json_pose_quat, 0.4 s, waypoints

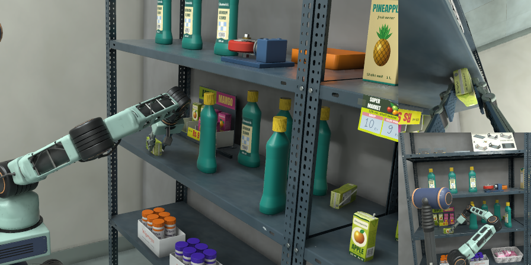R 524 41 34, 12 70 -71, -99 15 -2, 33. Base. Camera -264 -1479 532, 52 82 -25, 85 -53 3
{"arm": {"position": [0.524, 0.041, 0.034], "rotation": [0.297, -0.604, 0.699, 0.242], "gripper": 0.033}, "base": [0.000, 0.000, 0.000]}

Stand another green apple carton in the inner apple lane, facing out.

{"arm": {"position": [0.530, 0.046, 0.069], "rotation": [0.301, -0.644, 0.698, 0.090], "gripper": 0.030}}
